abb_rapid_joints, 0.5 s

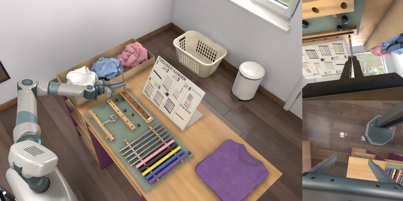R joints 31 109 -9 125 -63 99 -150, 332 -505 313, 0 0 -100, 0 100 0, 128. L joints 70 75 -90 105 0 -30 91, 740 504 135, 94 0 -33, 0 100 -1, 8. Torso joints 659. Base. Camera 143 -552 1442, 39 49 -78, 79 -62 0
T_ROB_R: MoveAbsJ [30.7,109.1,-8.9,124.7,-63.1,98.6,-149.8], vmax, fine, tool0;
T_ROB_R: g_MoveTo 128.0;
T_ROB_L: MoveAbsJ [70.3,74.9,-89.8,104.9,-0.2,-29.9,90.5], vmax, fine, tool0;
T_ROB_L: g_MoveTo 8.4;
Set_torso [659.0];
Set_base [0.0,0.0,0.0];

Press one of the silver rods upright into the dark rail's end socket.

T_ROB_R: MoveAbsJ [29.5,109.0,-7.9,124.5,-63.1,98.6,-149.6], vmax, fine, tool0;
T_ROB_L: MoveAbsJ [67.5,73.6,-89.4,102.9,-2.3,-29.3,92.1], vmax, fine, tool0;
T_ROB_L: g_MoveTo 0.0;
